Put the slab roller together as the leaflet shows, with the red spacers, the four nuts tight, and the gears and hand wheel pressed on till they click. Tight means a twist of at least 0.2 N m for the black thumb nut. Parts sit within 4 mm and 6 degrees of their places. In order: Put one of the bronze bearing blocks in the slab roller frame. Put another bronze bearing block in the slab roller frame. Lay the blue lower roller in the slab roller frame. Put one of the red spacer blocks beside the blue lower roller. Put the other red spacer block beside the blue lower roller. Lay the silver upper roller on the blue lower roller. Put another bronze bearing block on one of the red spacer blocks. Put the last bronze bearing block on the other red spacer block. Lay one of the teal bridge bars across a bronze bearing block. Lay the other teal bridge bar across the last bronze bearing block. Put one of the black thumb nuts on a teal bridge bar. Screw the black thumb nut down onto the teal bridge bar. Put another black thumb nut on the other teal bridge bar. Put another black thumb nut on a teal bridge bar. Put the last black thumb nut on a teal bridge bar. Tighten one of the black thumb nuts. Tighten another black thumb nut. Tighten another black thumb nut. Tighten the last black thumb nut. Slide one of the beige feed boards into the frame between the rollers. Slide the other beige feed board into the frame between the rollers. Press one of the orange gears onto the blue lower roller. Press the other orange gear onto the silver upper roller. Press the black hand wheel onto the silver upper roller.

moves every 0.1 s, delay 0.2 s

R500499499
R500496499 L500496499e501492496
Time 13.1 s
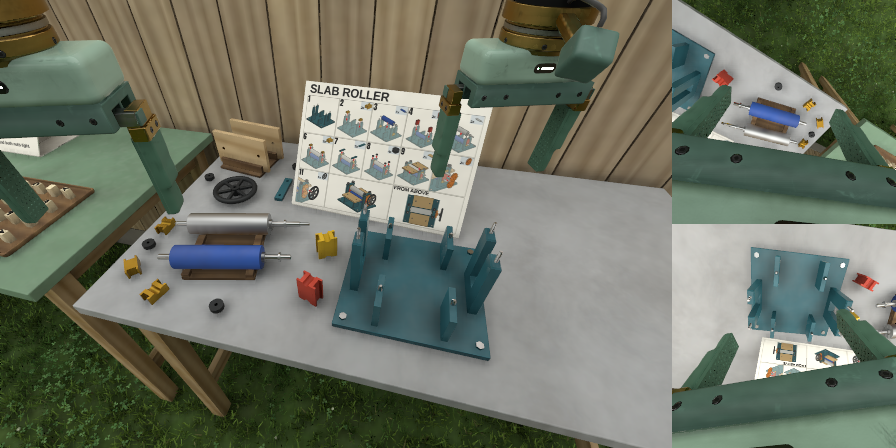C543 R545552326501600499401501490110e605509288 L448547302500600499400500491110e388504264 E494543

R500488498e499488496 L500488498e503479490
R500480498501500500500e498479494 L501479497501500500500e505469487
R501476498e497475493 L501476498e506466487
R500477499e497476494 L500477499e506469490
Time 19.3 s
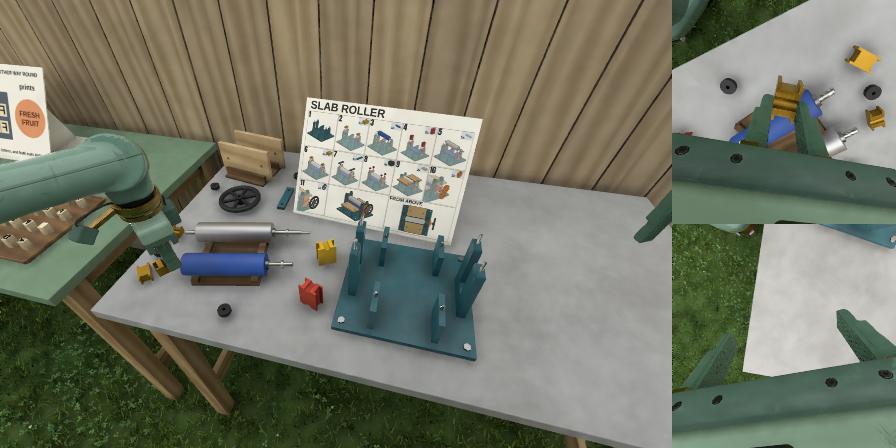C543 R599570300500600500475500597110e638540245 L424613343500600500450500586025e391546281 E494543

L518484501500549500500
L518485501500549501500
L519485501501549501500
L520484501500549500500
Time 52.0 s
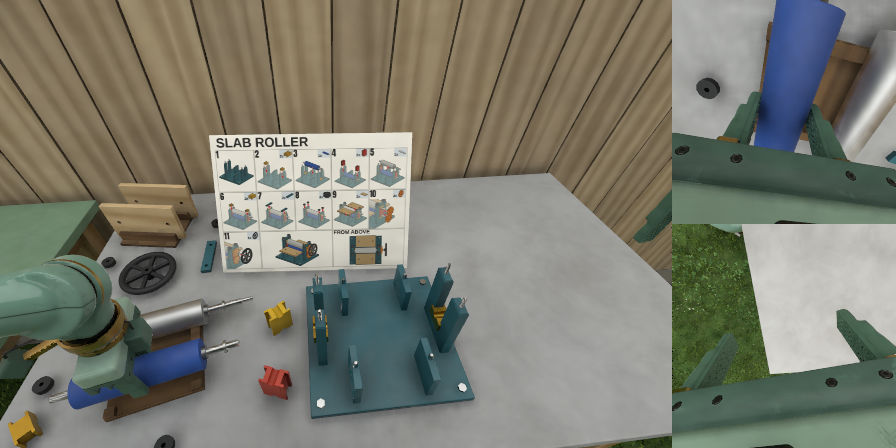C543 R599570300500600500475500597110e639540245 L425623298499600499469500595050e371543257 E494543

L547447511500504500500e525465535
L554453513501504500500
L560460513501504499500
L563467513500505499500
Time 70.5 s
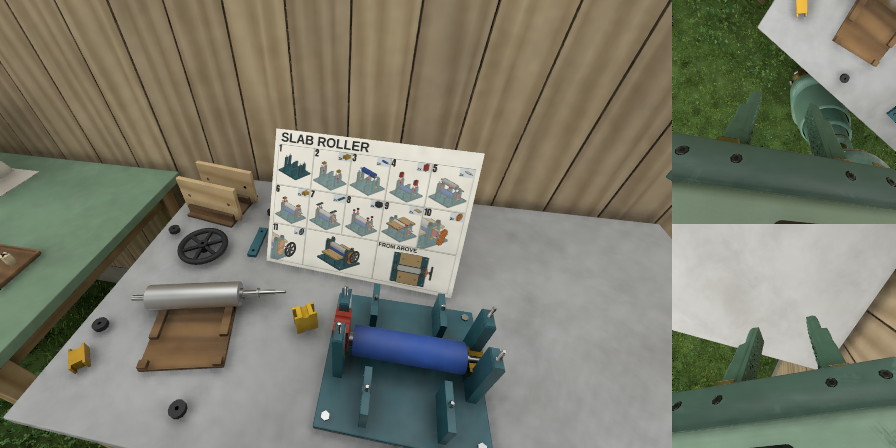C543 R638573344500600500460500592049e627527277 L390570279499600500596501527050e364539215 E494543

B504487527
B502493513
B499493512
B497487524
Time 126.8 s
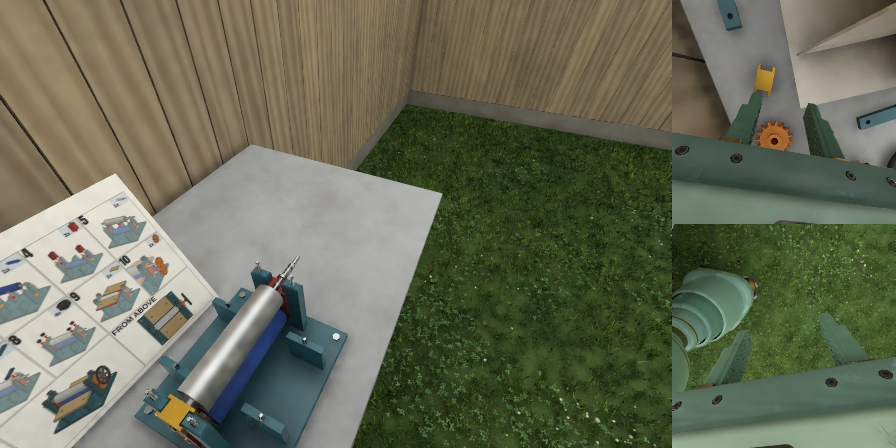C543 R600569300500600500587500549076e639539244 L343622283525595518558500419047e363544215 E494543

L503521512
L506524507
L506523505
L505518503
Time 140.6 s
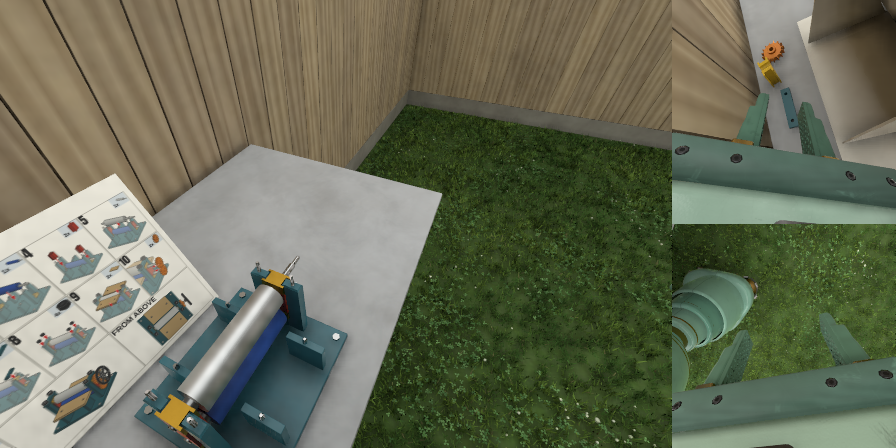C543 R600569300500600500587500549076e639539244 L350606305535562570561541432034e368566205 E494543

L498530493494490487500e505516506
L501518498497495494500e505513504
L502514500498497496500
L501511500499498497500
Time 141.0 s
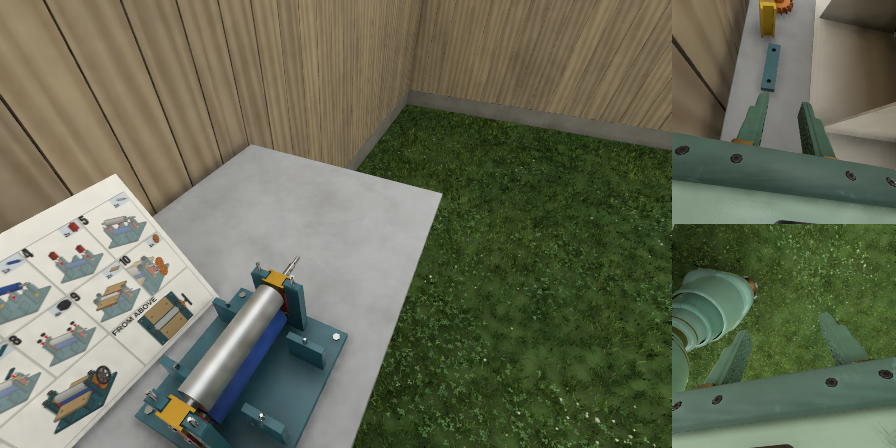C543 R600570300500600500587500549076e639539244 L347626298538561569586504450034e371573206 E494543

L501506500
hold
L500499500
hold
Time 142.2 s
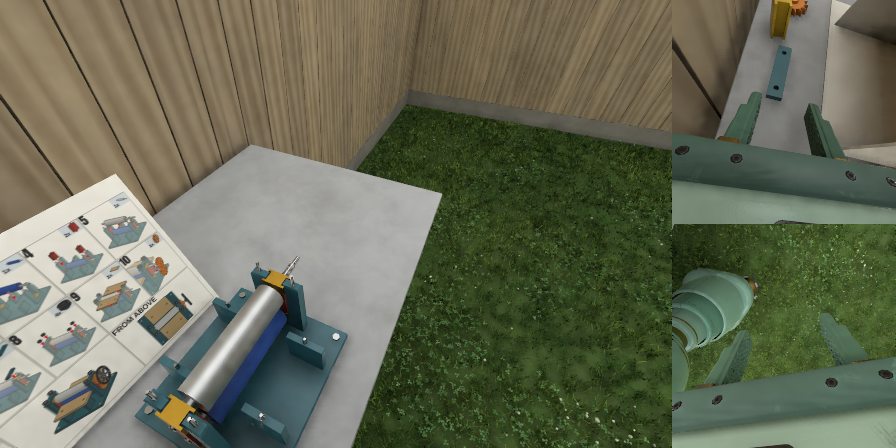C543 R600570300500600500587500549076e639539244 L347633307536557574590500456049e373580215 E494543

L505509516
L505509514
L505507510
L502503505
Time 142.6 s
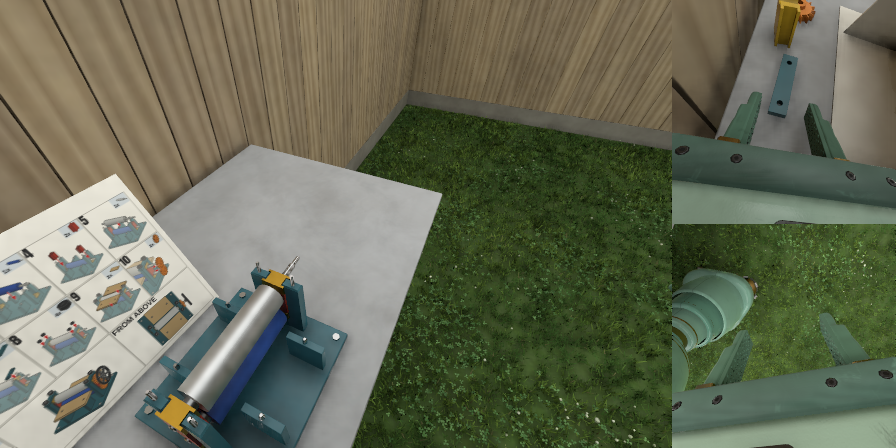C543 R600570300500600500587500549076e639539244 L349636313535556575591500458049e375583220 E494543

hold
hold
L500500499
L500501500
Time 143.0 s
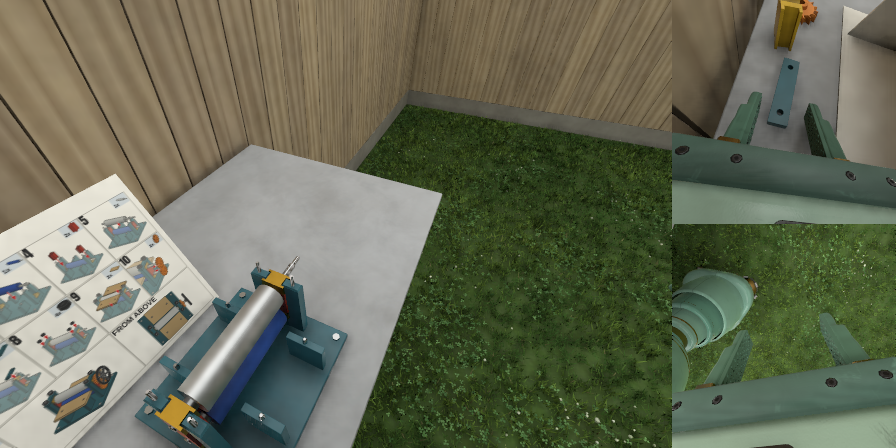C543 R600570300500600500587500549076e639539244 L350638316535556575591500458049e376585223 E494543

L501504500501500500500
L501504500
L500503500
hold
hold
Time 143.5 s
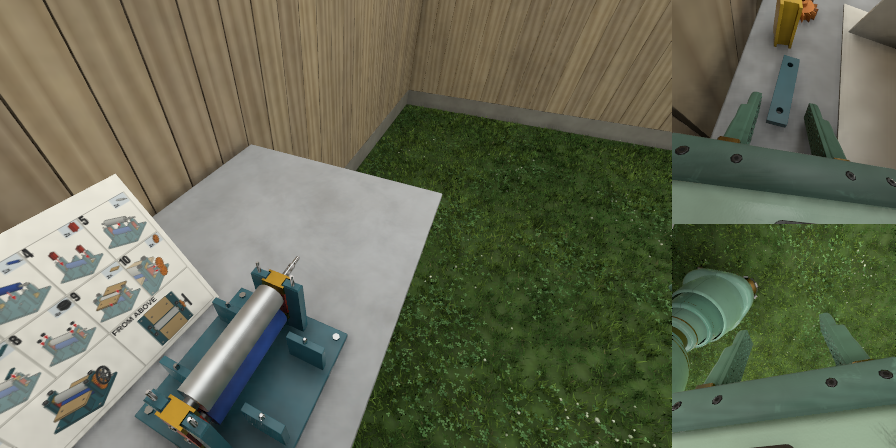C543 R600570300500600500587500549076e639539244 L350639316535556575591500458049e376586224 E494543

hold
L500499499500500500460
L500499500500500500460
L500499500500500500460
L500500500500500500479
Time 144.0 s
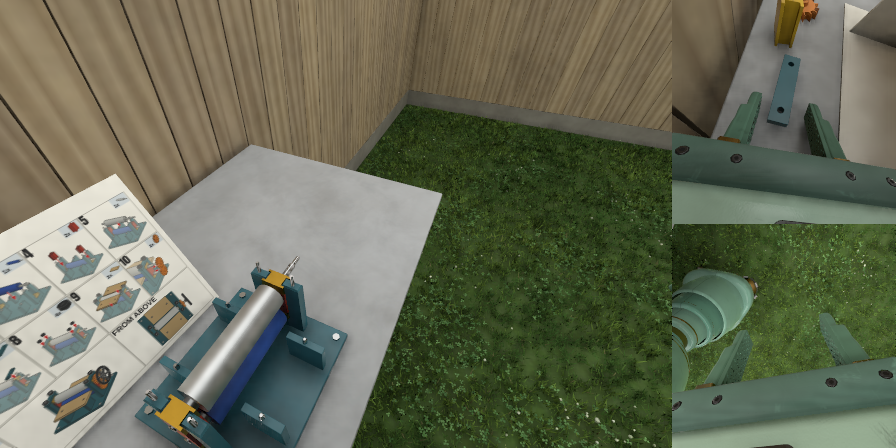C543 R600570300500600500587500549076e639539244 L350640316535556575591500458034e376586224 E494543

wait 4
L500496499
L501488499
L502481499
L502480499
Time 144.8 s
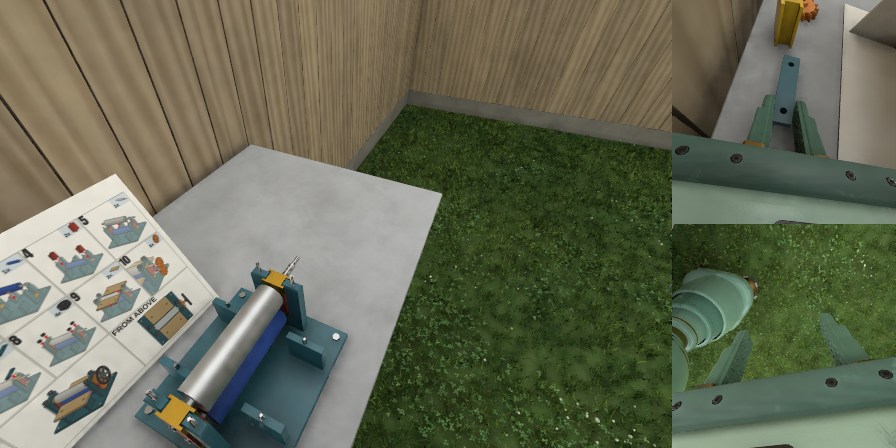C543 R600570300500600500587500549076e639539244 L350639316535556575591500458021e376584222 E494543

L502485499
hold
hold
L500499499501500500500
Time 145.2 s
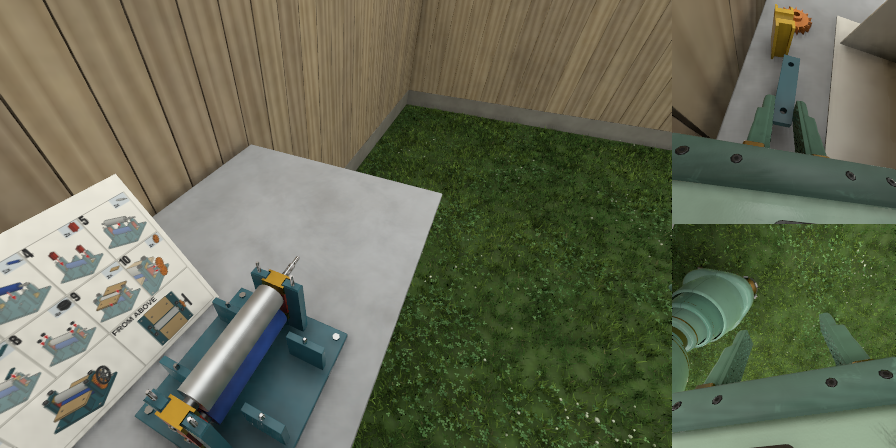C543 R600570300500600500587500549076e639539244 L351633316535556575591500458021e374582219 E494543

hold
hold
L500490500
L500478501500501500500
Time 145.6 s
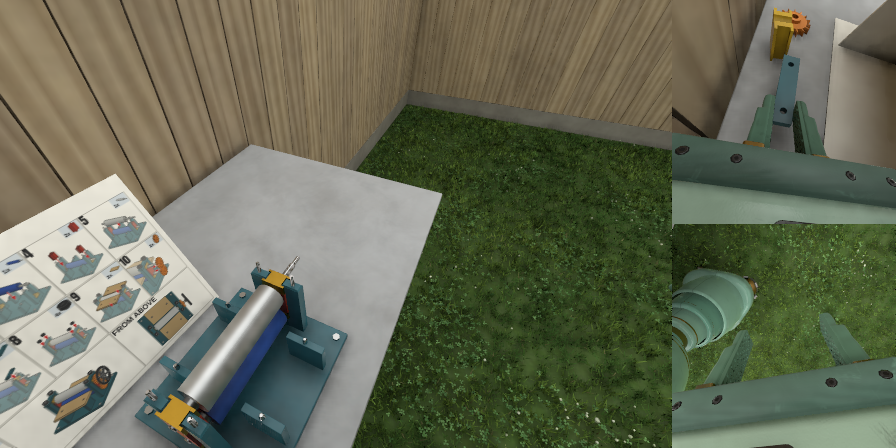C543 R600570300500600500587500549076e639539244 L351632316535556576591500458021e374582219 E494543

L501463501500503501500
L503451502500506501500
L506442504500508501500
L510436506501509500500
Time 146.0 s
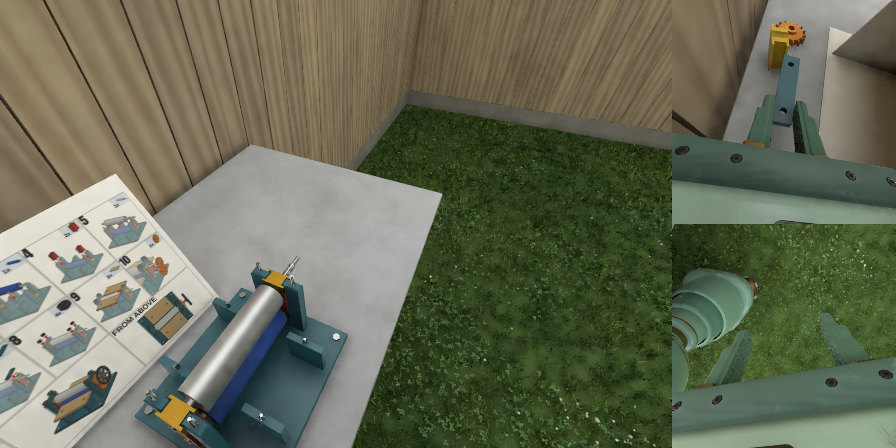C543 R600570300500600500587500549076e639539244 L351622316536556574590501456021e370574216 E494543

L515434509502510500500e491474504
L519435511503511500500e493479509
L525436513504511500500e494479511
L531439514505512499500e496483514
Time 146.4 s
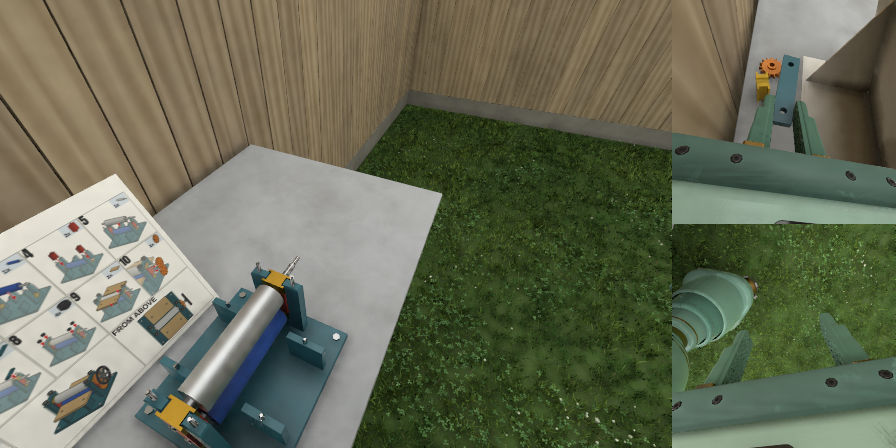C543 R600570300500600500587500549076e639539244 L356596319545556570583503444021e365562218 E494543

L538444514505513500500e497487517
L544449513504514500500e498490521
L552458512504516501500e501499524
L559466509504518502500e504507528
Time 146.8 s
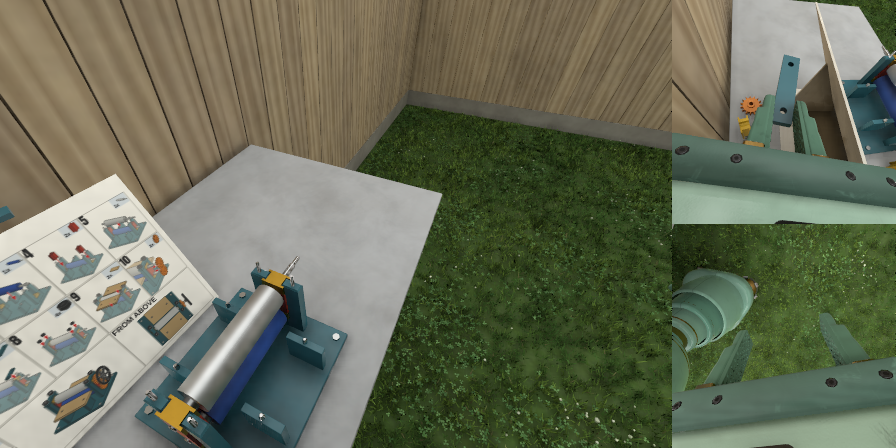C543 R600569300500600500587500549076e639539244 L370572325556553564572506431021e364555224 E494543

L565480504502520502500
L567491498501522503500
L568504491500524503500
L566514485499525503500
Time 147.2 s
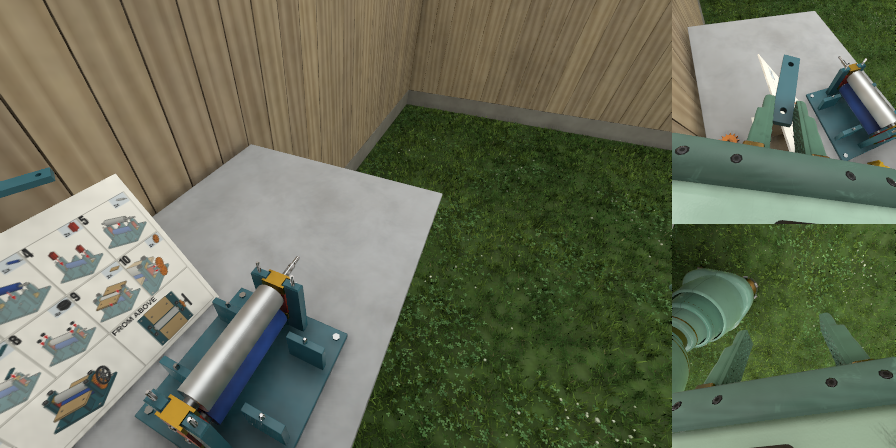C543 R600570300500600500587500549076e639539244 L391561328568553551555510417021e365557233 E494543

L562523478498525502500
L558529473497526502500
L553533467495526502500
L549535463495526501500
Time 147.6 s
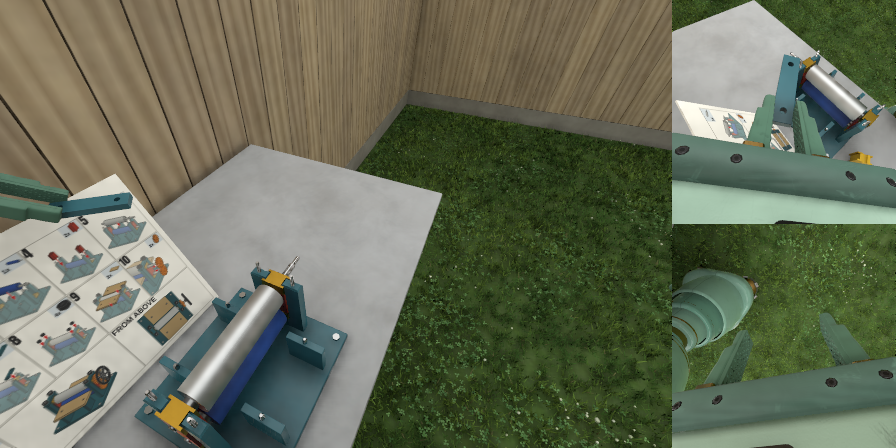C543 R600570300500600500587500549076e639539244 L420568321579557521518511402021e369564244 E494543

L543537459495524500500
L538538455495522499500e509521500
L530536449495520498500e505520491
L522531447496517497500e501515484
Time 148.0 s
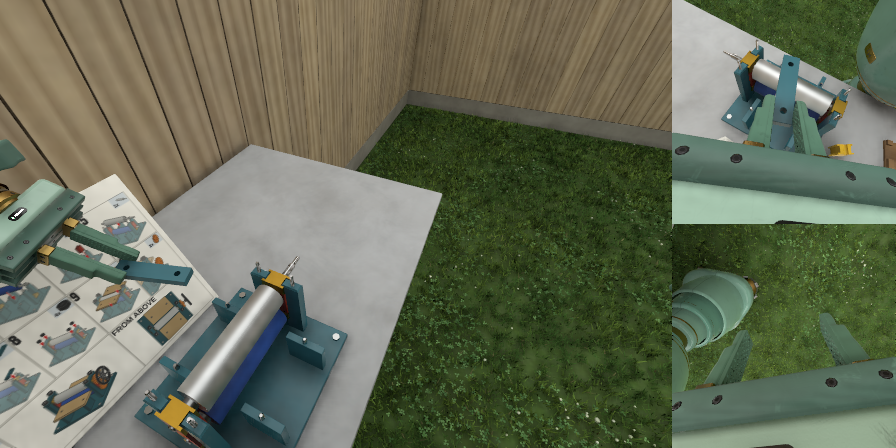C543 R600570300500600500587500549076e639539244 L440582305580559488483504402021e373571246 E494543

L510521455497512498500e496506480
L501512466498508498500e495499482
L495507477499505498500e494496484
L494505485e495496487
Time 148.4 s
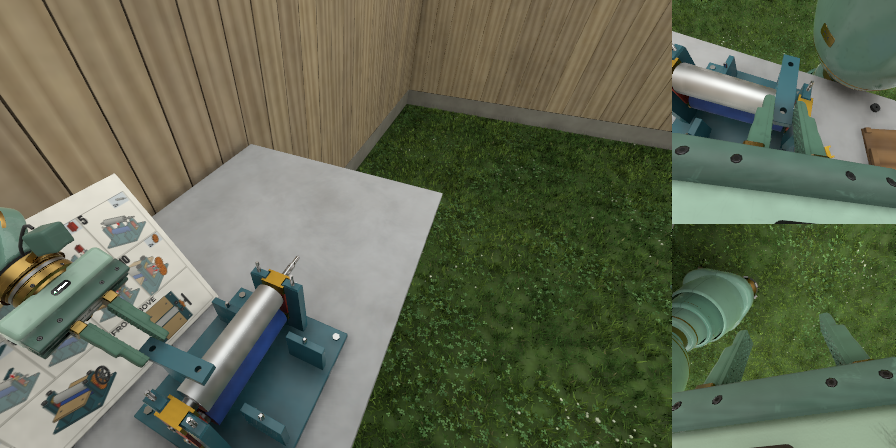C543 R600569300500600500587500549076e639539244 L447593286576557469463500407021e372574239 E494543

L496502492
hold
L499500499
hold
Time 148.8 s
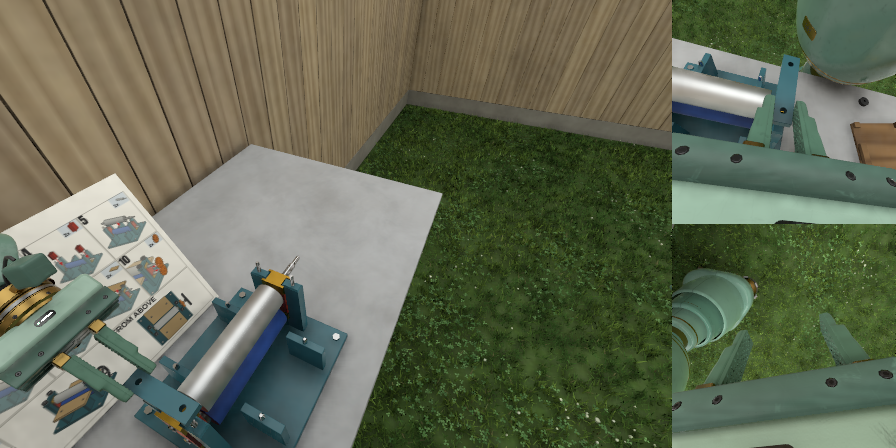C543 R600569300500600500587500549076e639539244 L445595281576555467460500408021e371573236 E494543

hold
L501502499499501500500
L501504499
L501505499
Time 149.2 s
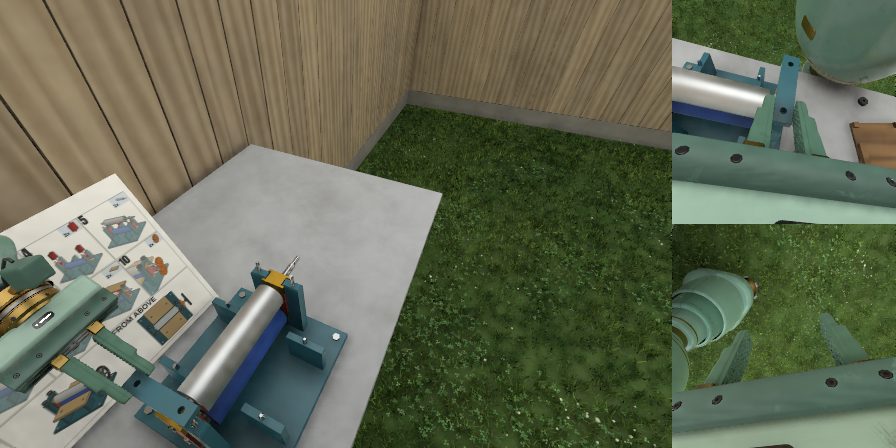C543 R600569300500600500587500549076e639539244 L445595281576555466460500409021e371573235 E494543

L501505499500501499500
L501504499
L500504499
L500505500
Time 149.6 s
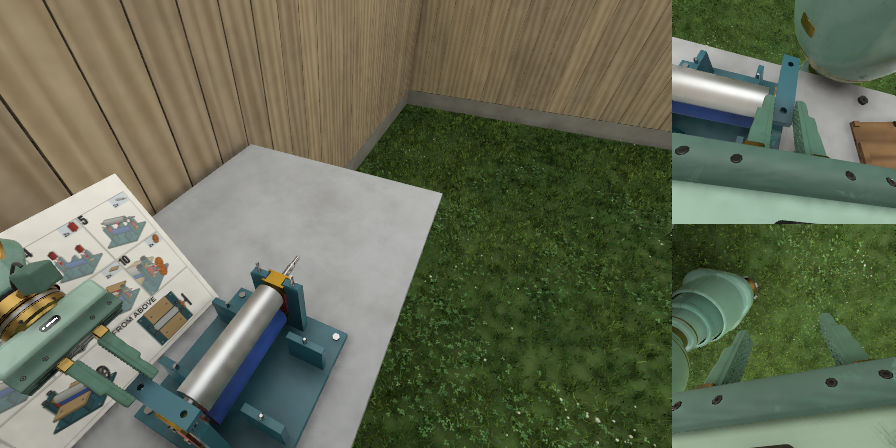C543 R600569300500600500587500549076e639539244 L446597281576555465458499409021e371574236 E494543

L500505500
L500505500
L500505499
L500505499
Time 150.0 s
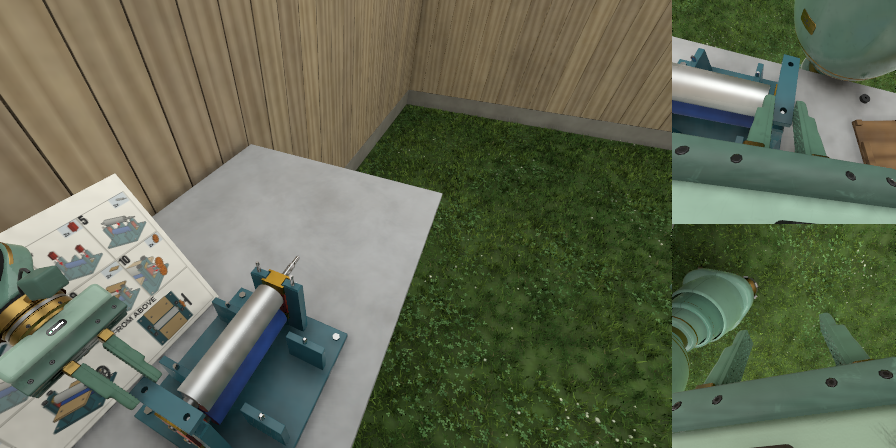C543 R600569300500600500587500549076e639539244 L446599281576555465458500409021e372575236 E494543

L500505500
L500505500
L500505499
L500505499
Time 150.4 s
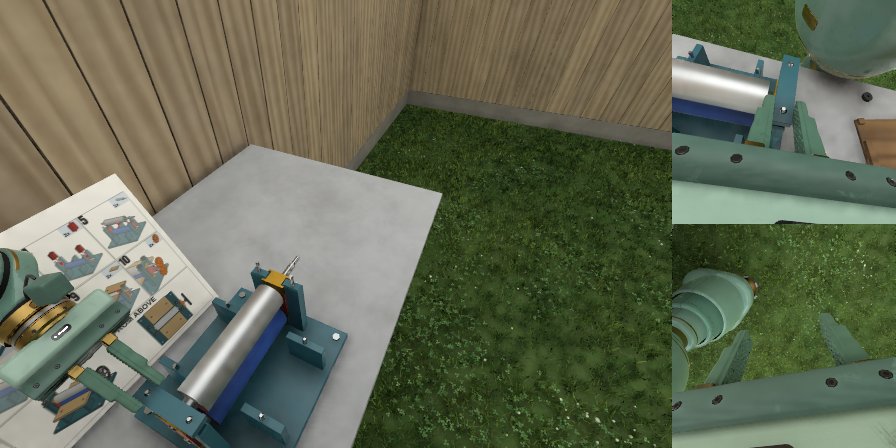C543 R600569300500600500587500549076e639539244 L446601280576555465458500409021e372576235 E494543

L500505500
hold
L500499500
hold
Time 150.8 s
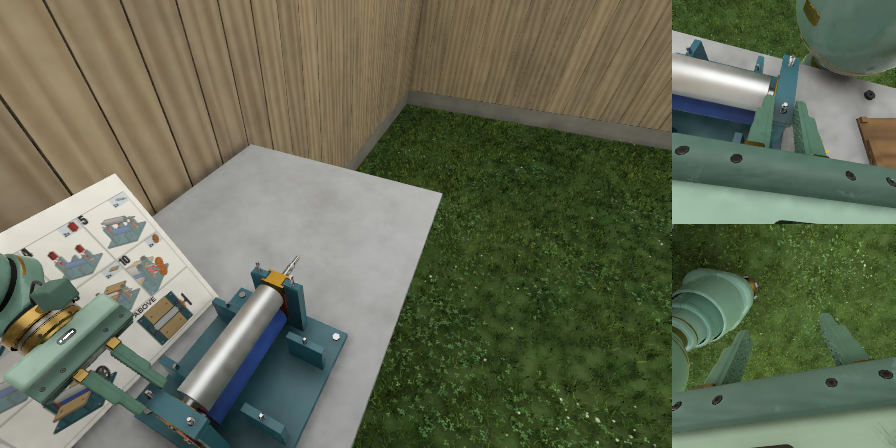C543 R600569300500600500587500549076e639539244 L446604281576554465458500409021e372577235 E494543

hold
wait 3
L500500499500500500540
L500500499500500500540
L500500500500500500540
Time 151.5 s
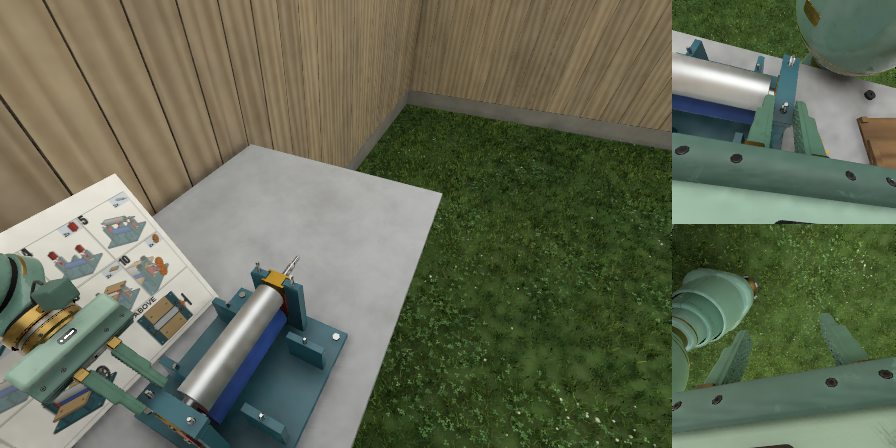C543 R600569300500600500587500549076e639539244 L446604280576555465458500409021e372577235 E494543

L500500500500500500540
L500500500500500500540
L500499499500500500516
hold
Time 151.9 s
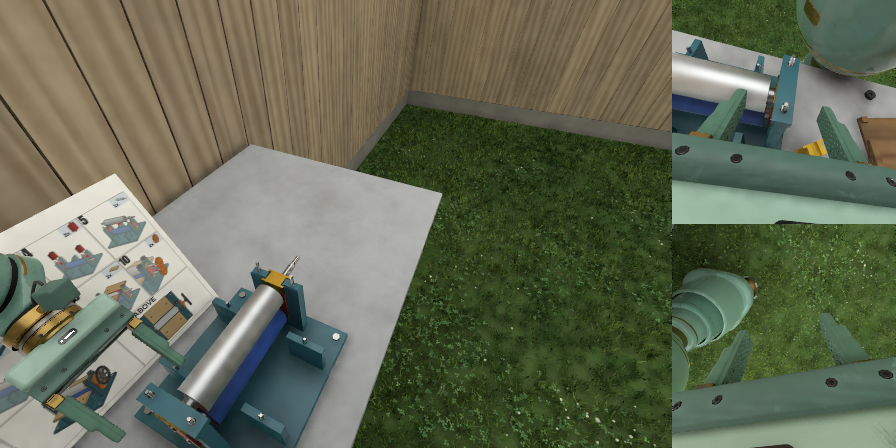C543 R600569300500600500587500549076e639539244 L446604281576555465458500409095e372577235 E494543

hold
hold
L500490500
L499478500
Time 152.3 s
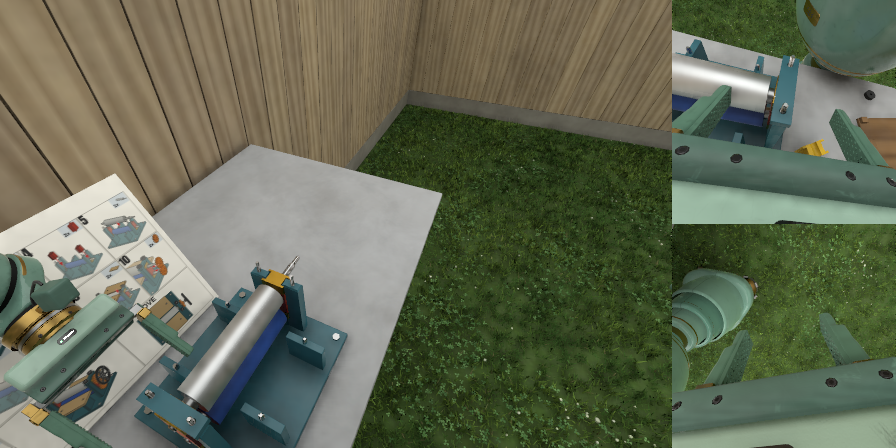C543 R600569300500600500587500549076e639539244 L446604280576555465458500409110e372577235 E494543

L485481493504502502500
L466496483510504503500
L454507476513506504500
L452509475513507506500
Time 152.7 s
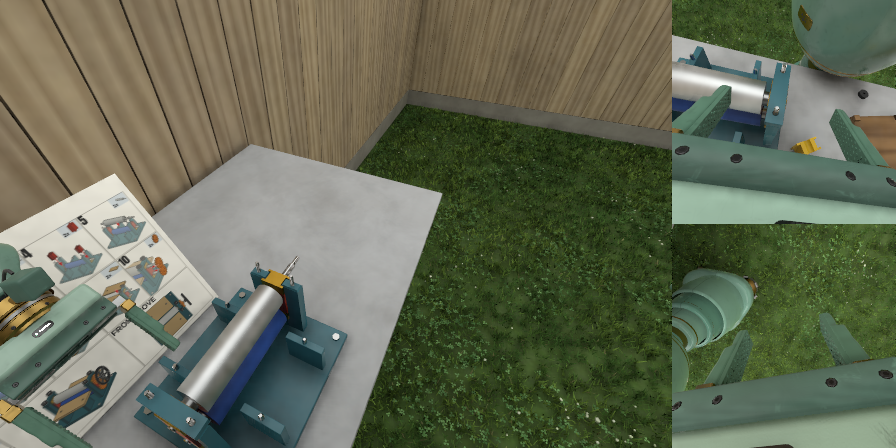C543 R600569300500600500587500549076e638539244 L439598277574559467456504410110e368568230 E494543

L454507476513509508500
L455503476514513509500e496403488
L455499476514516510500
L451496474518520510500
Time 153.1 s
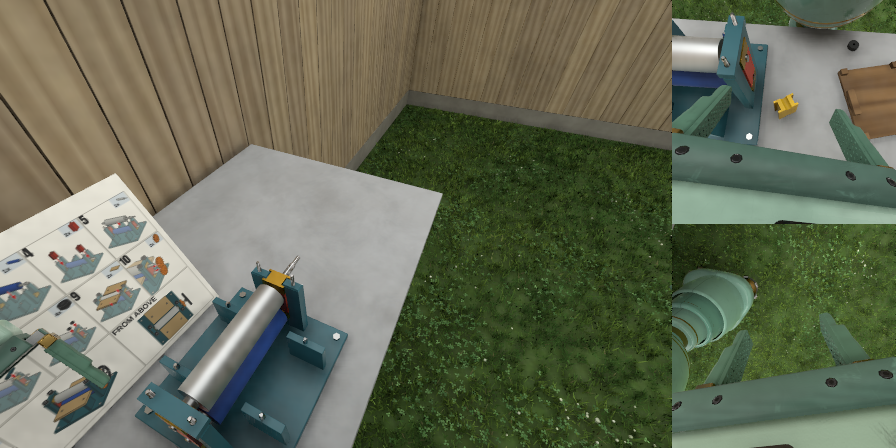C543 R600569300500600500587500548076e639539244 L423601269565570470446515417110e363547221 E494543

L447495471523526510500
L447494471527530511500
L450497473529532511500e522473450
L455504475529532510500e521489446
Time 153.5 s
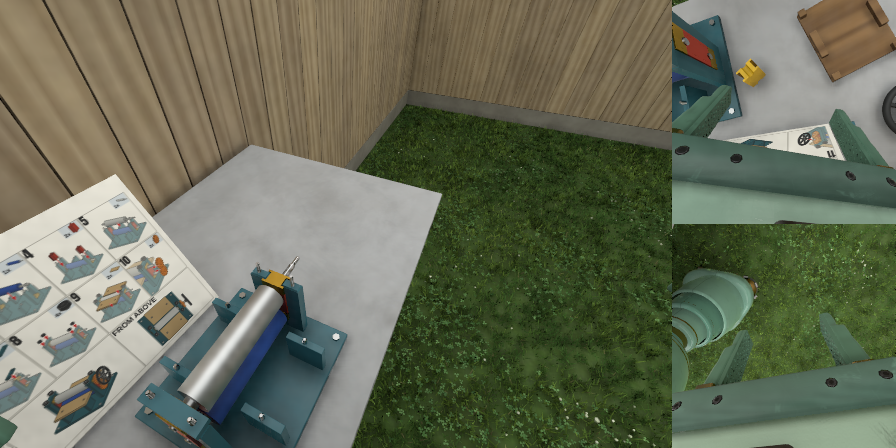C543 R600570300500600500587500549076e639539244 L399599257543587478418528450110e370511209 E494543

L458512478530532510500e520503445
L462522481530531511500e517511450
L465532484529530513500e514520456
L469537487526527514500
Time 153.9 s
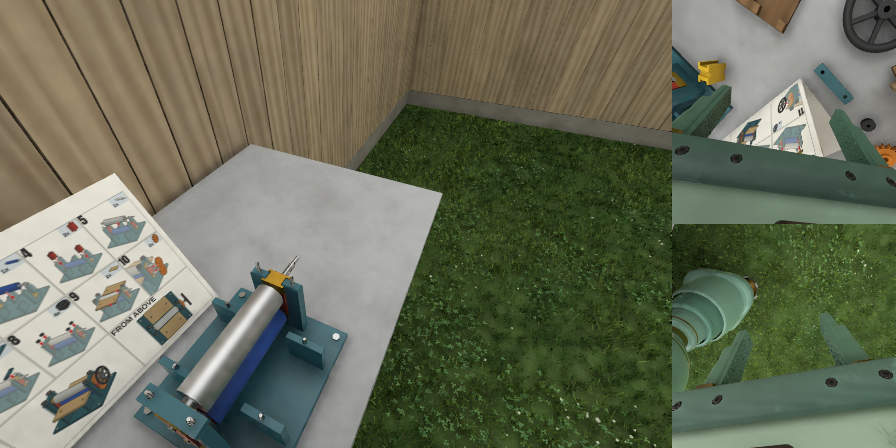C543 R600569300500600500587500549076e639539244 L382604247526597503403526503110e378510187 E494543

L473538491520522513500
L480532494513515510500
L488522497507509507500
L495512499503504504500
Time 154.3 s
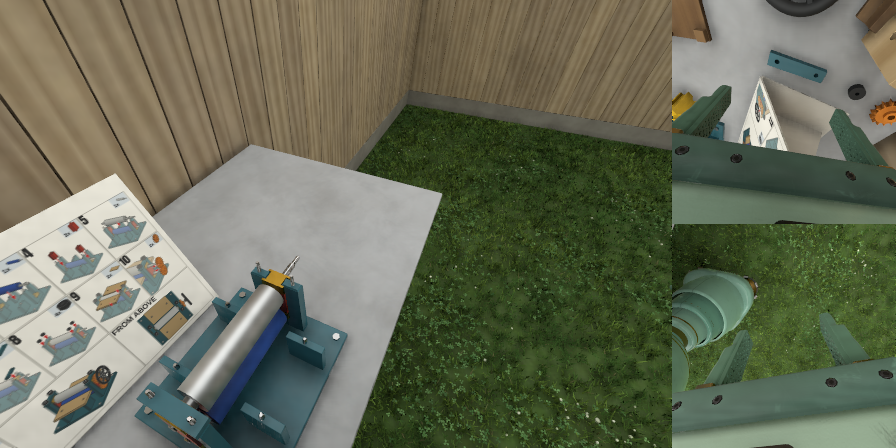C543 R600569300500600500587500549076e639539244 L372617243516596525407506536110e381518176 E494543

L498505501
hold
hold
hold
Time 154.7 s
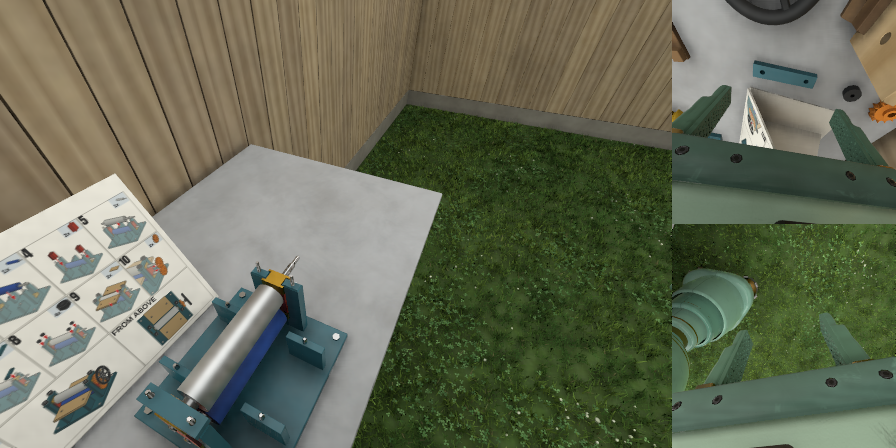C543 R600569300500600500587500549076e639539244 L370622243513595528409500541110e380523175 E494543

L501509500
L502519501
L502524502e491513508
L502523503
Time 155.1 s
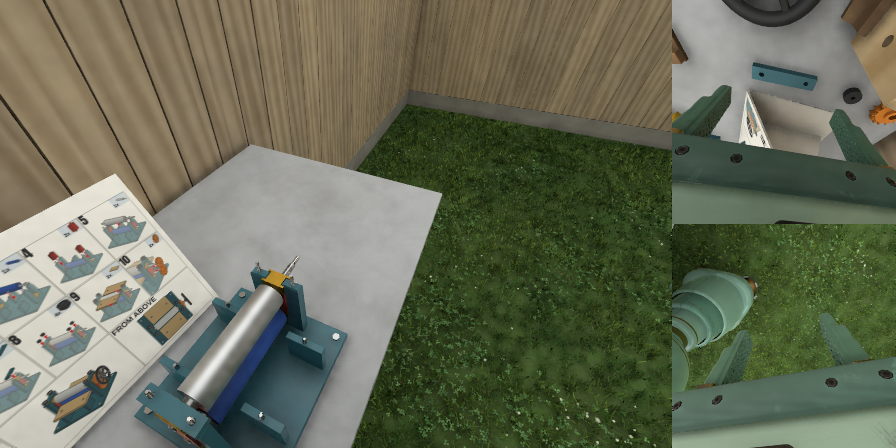C543 R600569300500600500587500549076e638539244 L370624243513595528409500541110e379523176 E494543

L502522504
L503522504
L503521505
L502518505
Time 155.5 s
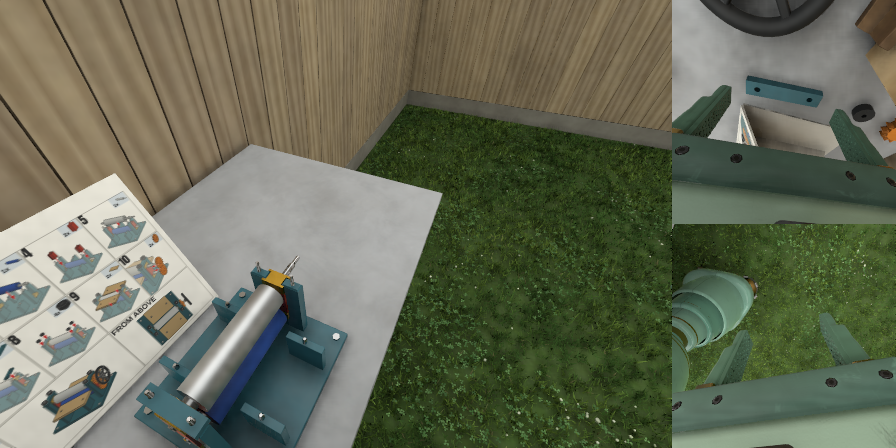C543 R600569300500600500587500549076e639539244 L371634244513595528409500541110e375528180 E494543

L501510503
L500503500
hold
hold
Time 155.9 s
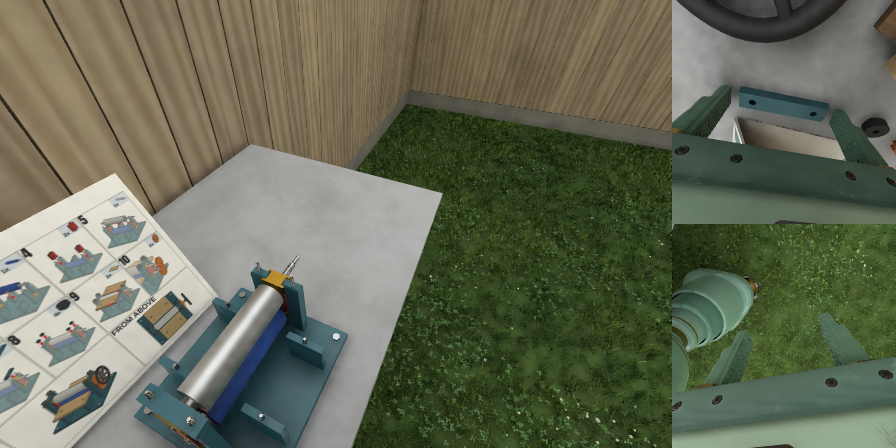C543 R600569300500600500587500549076e639539244 L371640246513595528409500541110e372532186 E494543

L500500500500500500477
hold
hold
hold
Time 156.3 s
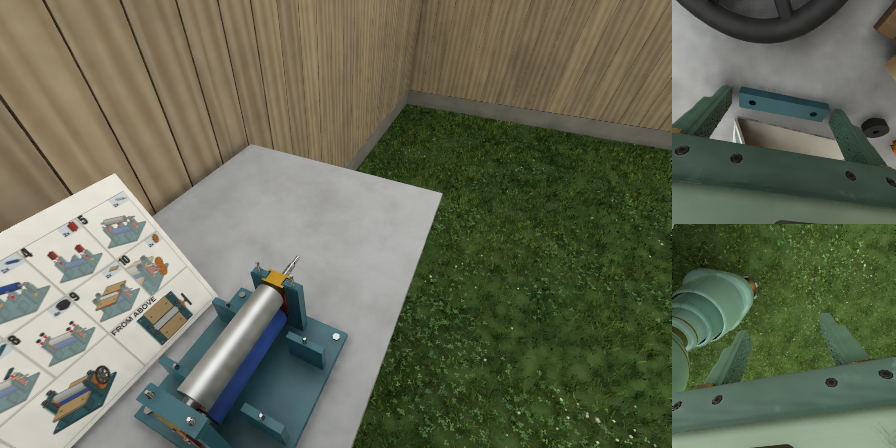C543 R600569300500600500587500549076e639539244 L371640246513595528409500541094e372532186 E494543

hold
L500500500500500500493
L500497500
L500486500
L501471499e511488484
L502454498499501499500e517481477
L503441498498501498500e521475477
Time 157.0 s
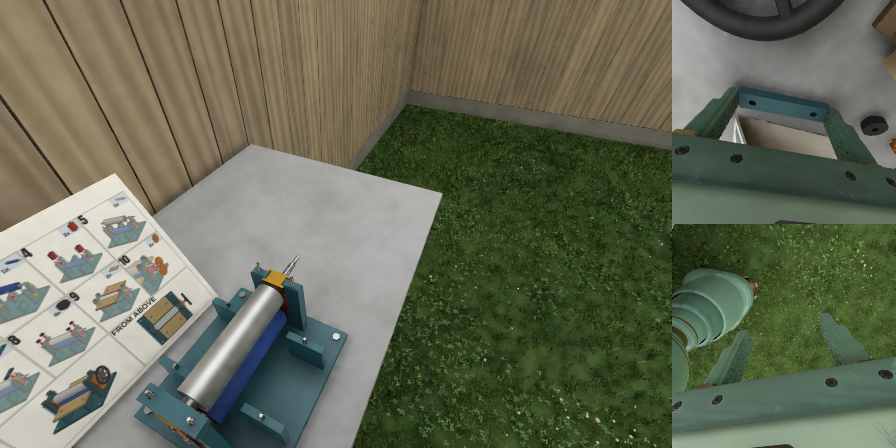C543 R600569300500600500587500549076e639539244 L371637246513595528409500541094e374529182 E494543

L505435498495502496500e520471483
L508434498493503495500e518471490
L513435500491504493500
L520438504490505492500
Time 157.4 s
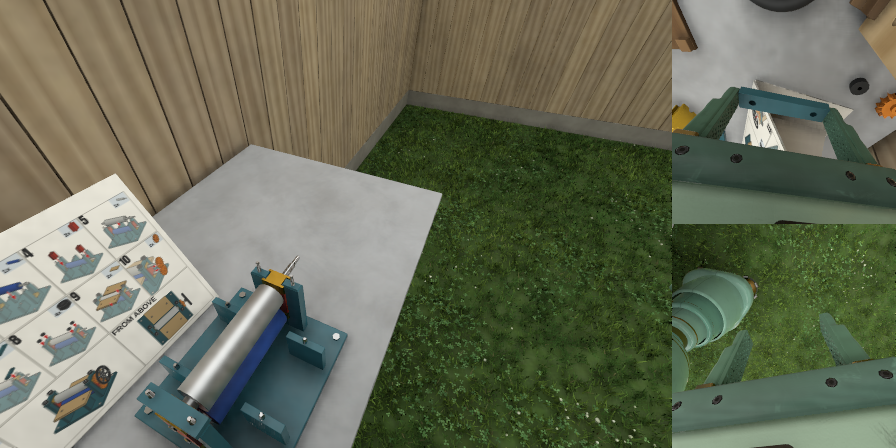C543 R600569300500600500587500549076e639539244 L372616245515596524409504542094e380521176 E494543

L531450517490505491500
L540465531490505491500
L545484542490504491500
L546499547492503492500
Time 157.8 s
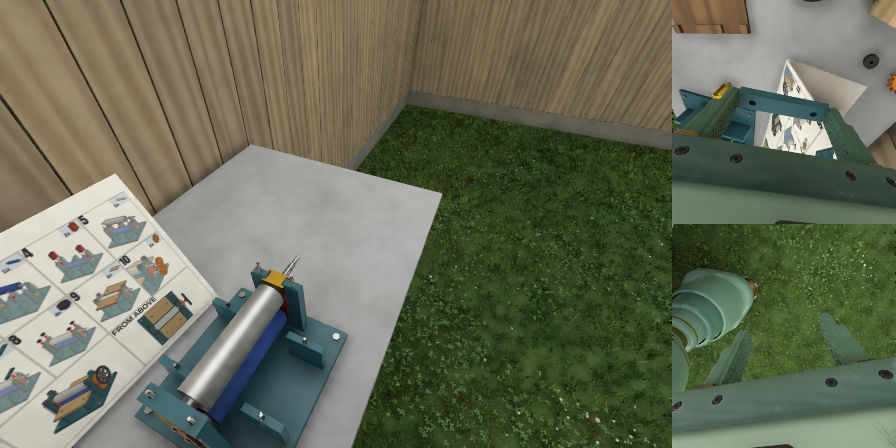C543 R600569300500600500587500549076e639539244 L380591247525596510413518546094e384508179 E494543

L548507548494503494500
L548507547497502495500e469540555
L543506541e475548546
L537504534
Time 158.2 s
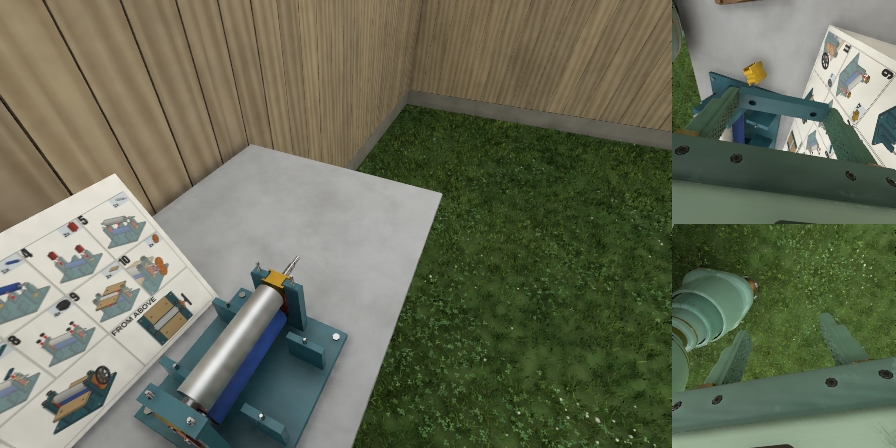C543 R600569300500600500587500549076e639539244 L401589268535594494419533548094e368516206 E494543

L535503530
L535503530502498501500e496599544
L535503532504497502500e509591550
L539502535506498504500e517561557
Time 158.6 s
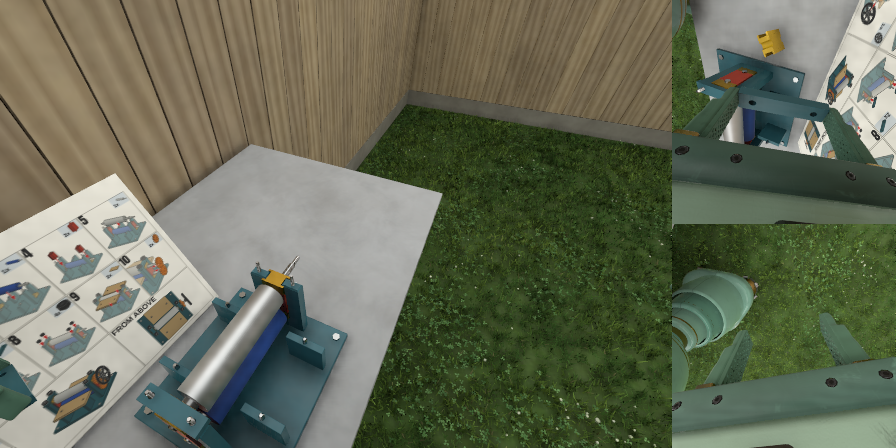C543 R600569300500600500587500549076e639539244 L416591282536593495419534548094e363547223 E494543

L546502538508498505500
L552501541510497506500
L554500542511496507500
L554500542511495507500e542515563
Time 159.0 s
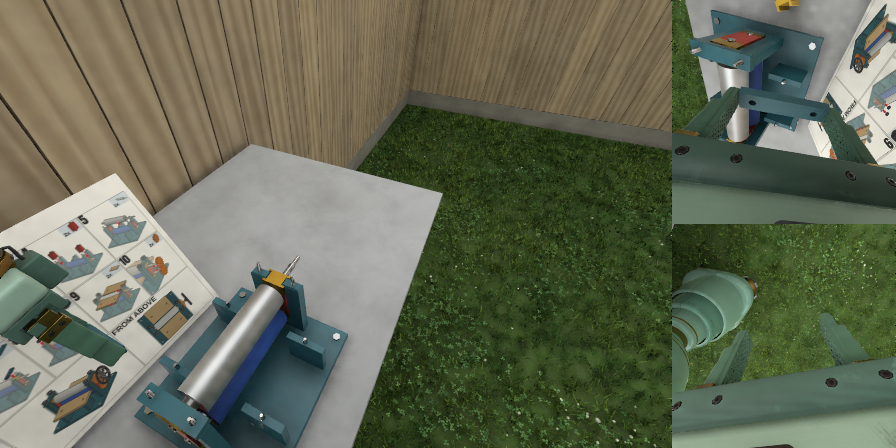C543 R600569300500600500587500549076e639539244 L430592294531595503416526548094e369564242 E494543

L554500541511496507500e547511558
L554501539510496506500e550507551
L552501537508497505500e551504544
L547502533506498503500
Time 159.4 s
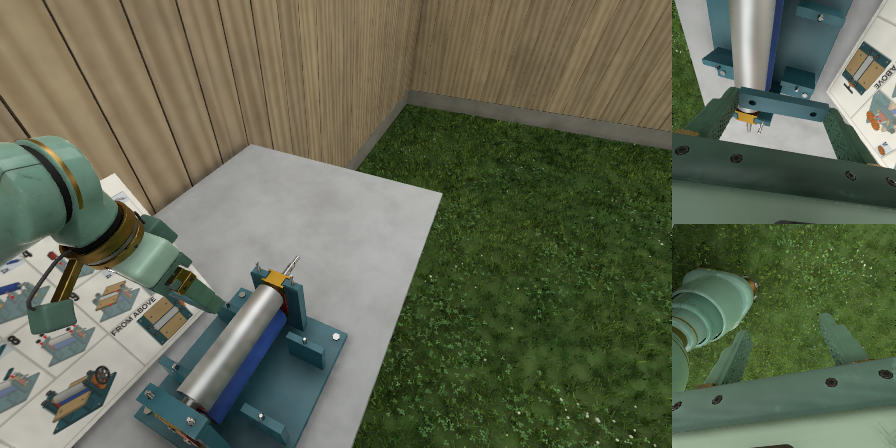C543 R600569300500600500587500549076e639539244 L452593312520596519411509545094e386571268 E494543

L536503525
L525503517502500501500
L516504510501500500500
L511503507
